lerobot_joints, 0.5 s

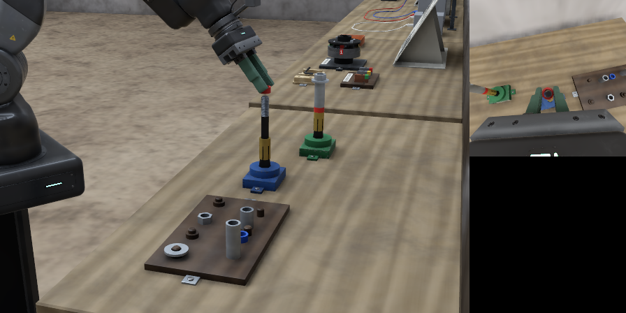R joints -66 29 107 -62 24 -91, 380 443 213, 53 30 -79, 50 -87 0, 23. Torso joints 501. Camera 1432 -344 538, -78 53 -34, 56 83 -1
{"j1.pos": -65.9, "j2.pos": 29.1, "j3.pos": 106.5, "j4.pos": -61.7, "j5.pos": 24.4, "j6.pos": -90.8, "grip.pos": 20, "t1.pos": 501.1}

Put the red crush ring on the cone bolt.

{"j1.pos": -64.3, "j2.pos": 32.1, "j3.pos": 108.6, "j4.pos": -73.0, "j5.pos": 21.4, "j6.pos": -79.9, "grip.pos": 0, "t1.pos": 501.1}
